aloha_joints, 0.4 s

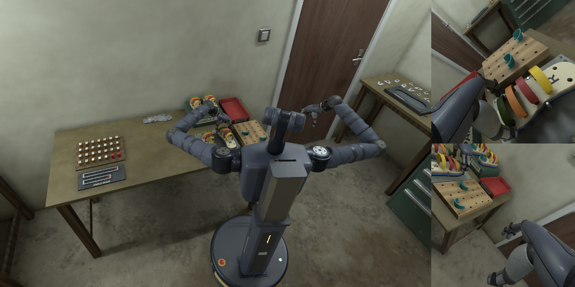R joints 84 83 -64 116 99 -71 -1, 461 -331 169, 0 0 -100, 82 57 0, 82, tips 15 -2 124, 24 95 125, 6 95 125, -10 41 66, -21 39 59. L joints 77 50 -77 92 103 -63 -37, 554 170 30, -1 0 -100, -28 96 0, 71, tips 16 -4 125, 24 -90 126, 7 -90 125, -10 -41 63, -21 -39 56. Torso joints 594. Base. Camera -714 337 1143, 71 -7 -70, -6 -100 4
[1.338, 0.864, -1.341, 1.601, 1.804, -1.098, -0.649, 0.74, 0.016, -0.004, 0.125, 0.024, -0.090, 0.126, 0.007, -0.090, 0.125, -0.010, -0.041, 0.063, -0.021, -0.039, 0.056, 1.464, 1.447, -1.111, 2.021, 1.725, -1.247, -0.019, 0.86, 0.015, -0.002, 0.124, 0.024, 0.095, 0.125, 0.006, 0.095, 0.125, -0.010, 0.041, 0.066, -0.021, 0.039, 0.059, 0.594, 0.000, 0.000, 0.000]

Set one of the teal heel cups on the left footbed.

[1.411, 0.851, -1.317, 1.611, 1.826, -1.165, -0.590, 0.74, 0.015, -0.004, 0.125, 0.023, -0.090, 0.126, 0.007, -0.090, 0.125, -0.010, -0.040, 0.065, -0.021, -0.039, 0.058, 1.465, 1.446, -1.111, 2.019, 1.725, -1.248, -0.019, 0.85, 0.015, -0.002, 0.124, 0.023, 0.095, 0.125, 0.006, 0.096, 0.125, -0.010, 0.040, 0.066, -0.021, 0.039, 0.059, 0.593, 0.000, 0.000, 0.000]
